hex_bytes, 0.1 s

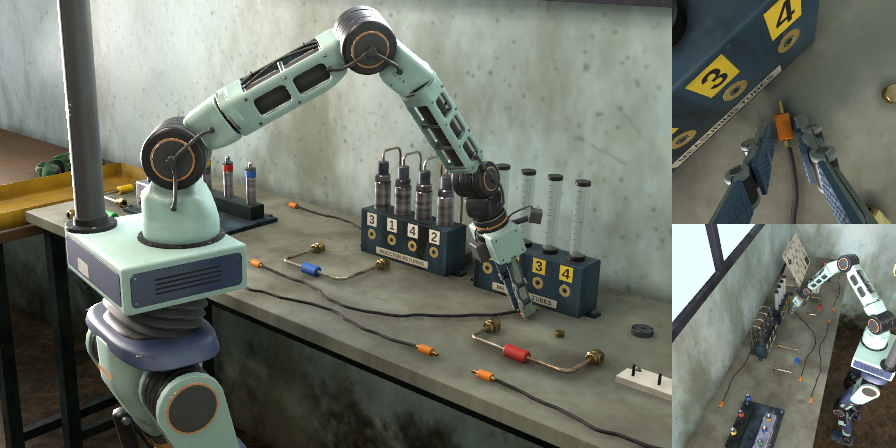R 365 676 1636, 38 92 12, 30 0 -95, 25. Base. Camera 700, 0 30 95, 100 -1 0

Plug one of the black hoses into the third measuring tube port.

800800800800800800D29800800800
